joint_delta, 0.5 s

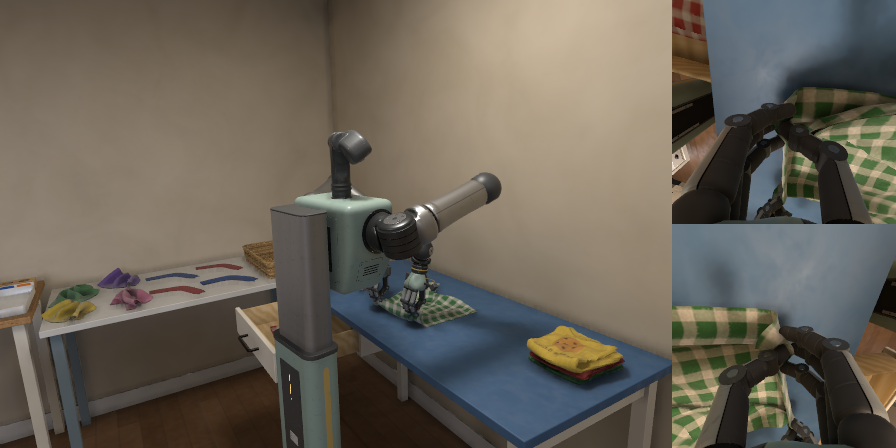R joints 109 10 -123 120 -51 12 17, 343 -20 899, -18 3 -98, -98 1 18, 0, tips 0 -3 141, 23 4 144, 0 14 148, -23 0 142. L joints 108 38 -125 130 -61 7 -3, 341 174 900, -19 -3 -98, 98 0 -19, 0, tips 0 2 142, 23 3 142, 0 -15 148, -23 -4 145. Torso joints 752. Base. Camera -759 -1099 1559, 57 80 -21, 81 -59 -5

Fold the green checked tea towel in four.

R470496491503508487503500t500513492i500494497m500483494r500499499 L467497492503507484503500t500485491i500500500m500520492r500507496 B500500500
